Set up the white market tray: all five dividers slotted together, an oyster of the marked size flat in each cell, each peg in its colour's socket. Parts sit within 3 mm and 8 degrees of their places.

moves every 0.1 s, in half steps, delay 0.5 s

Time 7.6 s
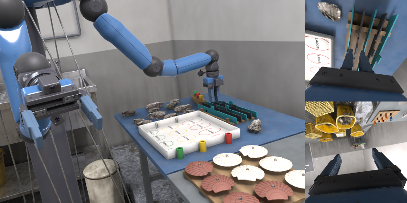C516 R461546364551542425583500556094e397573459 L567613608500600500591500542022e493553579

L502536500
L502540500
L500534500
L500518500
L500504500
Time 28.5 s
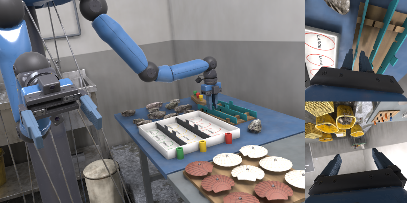C516 R461546364551543425583500556094e397573459 L563622601500600500591500542022e488558574

hold
hold
hold
hold
hold
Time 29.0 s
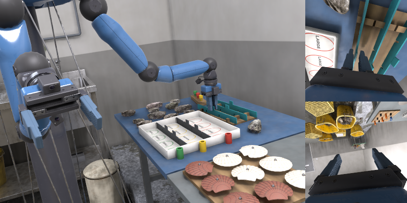C516 R461546364551543425583500556094e397573459 L563622601500600500591500542005e488558574

L500480500
L500458498
L494440491500494498500
L487436476500486500500
L470452439500468500500
L453476406500448500500
L444492392500436500500
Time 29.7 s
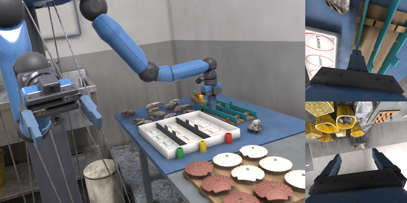C516 R461546364551543425583500556094e397573459 L563619601500600500591500542003e487558574

L443498390498430498500
L443500390498424498500
L443500390498422498500
L443502390498422498500
L443502390498422498500
